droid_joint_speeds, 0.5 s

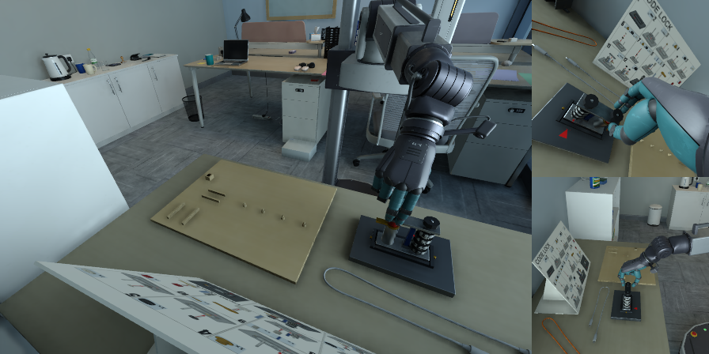R joints -15 84 98 -21 -50 30, 721 140 111, 2 -5 -100, 99 -13 3, 28, tips 15 25 122, 24 69 123, 6 69 123, -8 30 76, -18 32 68. Torso joints 690. Base. Camera 1119 88 443, -70 -40 -59, -46 89 -6

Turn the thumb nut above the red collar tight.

[0.36, 0.01, 0.065, 1.72, -0.34, -2.91, 0.69, 0.000, 0.000, 0.000, 0.000, 0.000, 0.000, 0.000, 0.000, 0.000, 0.000, 0.002, 0.004, 0.001, 0.001, 0.002, 0.000, 0.000, 0.000, 0.000]
